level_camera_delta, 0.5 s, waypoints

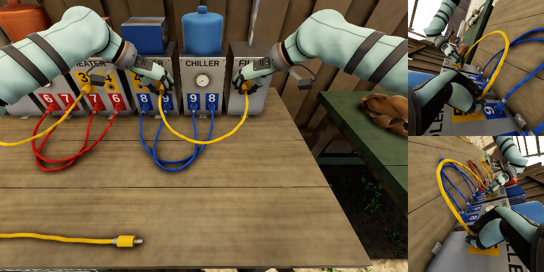R 120 270 445, -4 92 38, -99 -7 8, 12, tips 14 27 104, 16 50 106, 4 53 105. L -123 271 441, 7 94 34, -100 7 4, 12, tips 13 -26 104, 18 -49 106, 3 -52 105. Base. Head 0 27. Camera 388, 0 72 70, 100 0 0

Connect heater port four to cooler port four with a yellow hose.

R500500500500500500511t499495500i501507500m500504500 L500499500500498499511t499505500i500492499m500495500 B500499500 E504503
